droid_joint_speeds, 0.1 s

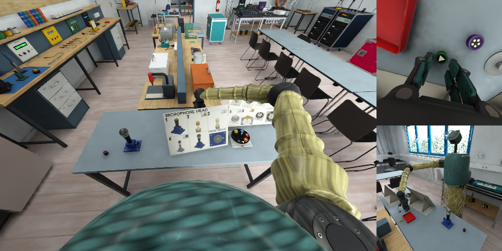R joints 86 37 68 81 96 72 39, 810 -229 889, -13 -1 -99, 6 -100 0, 40. Torso joints 813. Base. Head -10 50. Camera 126 -14 1657, 63 -11 -77, -17 -98 0

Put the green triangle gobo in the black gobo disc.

[0.00, -0.01, 0.00, -0.02, 0.01, 0.01, -0.01, 1.00, -0.001, 0.000, 0.000, 0.00, 0.00, 0.00]
